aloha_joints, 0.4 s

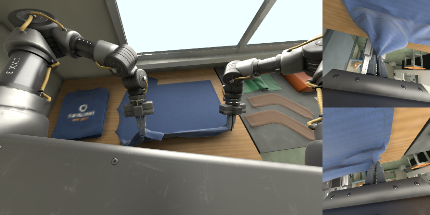R joints 98 27 -139 98 -75 37 -45, 352 -342 72, -69 -16 -70, 23 -97 0, 5. L joints 95 24 -106 127 -52 39 32, 245 98 180, -73 -17 -66, 23 -97 0, 4. Torso joints 740. Base. Head 6 60. Camera 116 7 619, 49 5 -87, 10 -99 0
[1.656, 0.426, -1.854, 2.210, -0.916, 0.678, 0.553, 0.04, 1.708, 0.464, -2.418, 1.709, -1.304, 0.651, -0.786, 0.04, 0.740, 0.000, 0.000, 0.000, 0.100, 1.051]

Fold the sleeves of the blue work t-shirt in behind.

[1.671, 0.426, -1.888, 2.110, -0.962, 0.736, 0.439, 0.05, 1.676, 0.391, -2.445, 1.565, -1.319, 0.705, -0.872, 0.06, 0.740, 0.000, 0.000, 0.000, 0.098, 1.051]
